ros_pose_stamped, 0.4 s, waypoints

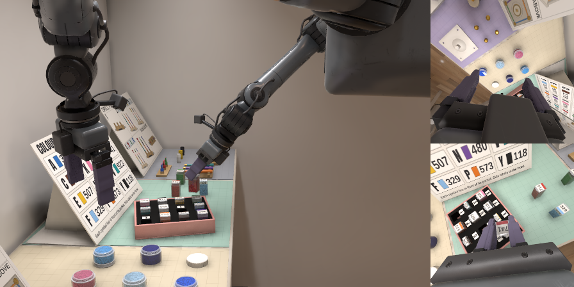R 493 -358 130, 63 1 -77, 0 -100 0, 27. L 483 166 265, 5 -19 -98, 88 -46 14, 94. Base. Camera 18 846 533, 31 -92 -24, -95 -32 -1
right_pose: {position: {x: 0.4930, y: -0.3582, z: 0.1298}, orientation: {x: -0.941, y: -0.002, z: -0.337, w: 0.002}}
right_gripper: {position: 0.0266}
left_pose: {position: {x: 0.4827, y: 0.1665, z: 0.2648}, orientation: {x: 0.855, y: 0.510, z: -0.025, w: 0.095}}
left_gripper: {position: 0.0940}
base: {forward: 0.0000, left: 0.0000, turn_left: 0.000}

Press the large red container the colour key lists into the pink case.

right_pose: {position: {x: 0.4992, y: -0.3294, z: 0.1291}, orientation: {x: -0.920, y: 0.205, z: -0.326, w: -0.073}}
right_gripper: {position: 0.0169}
left_pose: {position: {x: 0.4828, y: 0.1665, z: 0.2650}, orientation: {x: 0.855, y: 0.510, z: -0.025, w: 0.095}}
base: {forward: 0.0001, left: -0.0001, turn_left: 0.000}
